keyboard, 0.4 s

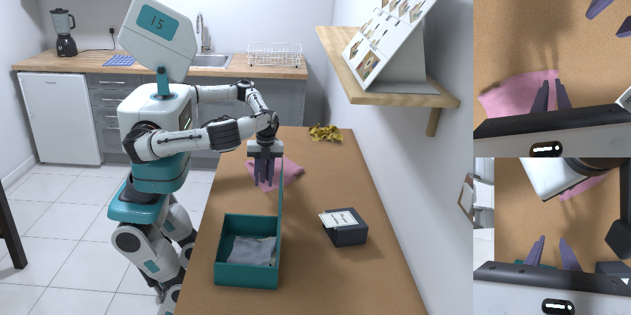R 104 755 1230, -1 100 0, 100 1 -2, 39. L 122 823 1370, 0 100 0, -84 0 -55, 18. Base. Camera 1673, 0 47 88, 100 0 0

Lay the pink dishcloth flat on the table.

R> d4 f15 w30 q5 L> a20 r20 w62 e5 z12
